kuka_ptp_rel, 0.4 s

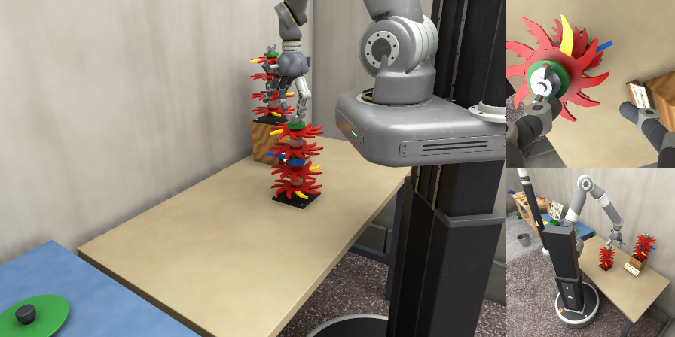R joints 50 20 -20 125 0 43 -24, 216 -399 290, 0 1 -100, 41 -91 -1, 71, tips 0 -47 176, 30 122 159, 0 46 178, -30 125 157. Torso joints 881. Base. Camera 382 759 601, -2 -91 -41, -100 5 -6

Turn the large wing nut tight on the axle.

PTP_REL {A1 -4.36, A2 -2.67, A3 3.01, A4 3.97, A5 -2.00, A6 -1.99, A7 -2.05}
GRIP(71.1)
